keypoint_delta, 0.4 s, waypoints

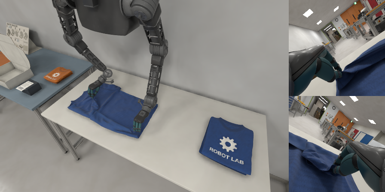R -417 888 935, -30 91 -29, -66 -42 -62, 0, tips 13 43 124, 22 52 126, 4 51 125, -12 47 121. L -59 897 623, -22 88 -42, 42 47 77, 0, tips 17 -41 124, 21 -53 126, 2 -46 125, -13 -47 122. Base. Camera 1745, 0 69 73, 100 0 0

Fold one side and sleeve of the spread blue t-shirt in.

R502516504t507538478i497474487m501489494r500500500 L503502504t504465481i497526487m503509494r500500500
